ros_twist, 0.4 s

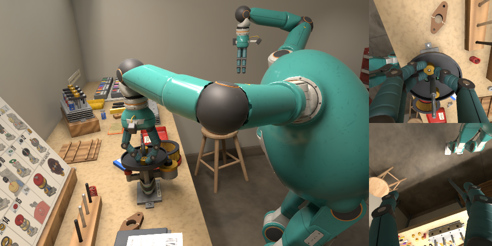R 248 -401 1081, 0 0 -100, 0 100 0, 126, tips 0 -75 146, 12 74 147, -12 74 147. L 450 356 990, 0 0 -100, 99 17 0, 11, tips 0 14 145, 12 -15 146, -12 -13 146. Base. Camera 125 1020 1374, 27 -89 -37, -96 -26 -6

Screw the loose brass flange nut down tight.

right_twist: {linear: {x: 0.000, y: 0.000, z: 0.000}, angular: {x: 0.00, y: 0.00, z: 0.00}}
right_gripper: {position: 0.126}
right_thumb: {thumb_x: 0.000, thumb_y: 0.000, thumb_z: 0.000}
right_index: {index_x: 0.000, index_y: 0.000, index_z: 0.000}
right_middle: {middle_x: 0.000, middle_y: 0.000, middle_z: 0.000}
left_twist: {linear: {x: 0.002, y: -0.002, z: 0.001}, angular: {x: -0.01, y: -0.02, z: -1.22}}
left_gripper: {position: 0.000}
left_thumb: {thumb_x: 0.000, thumb_y: -0.004, thumb_z: -0.002}
left_index: {index_x: 0.000, index_y: 0.003, index_z: -0.001}
left_middle: {middle_x: 0.000, middle_y: 0.003, middle_z: -0.001}
cmd_vel: {linear: {x: 0.000, y: 0.000}, angular: {z: 0.000}}
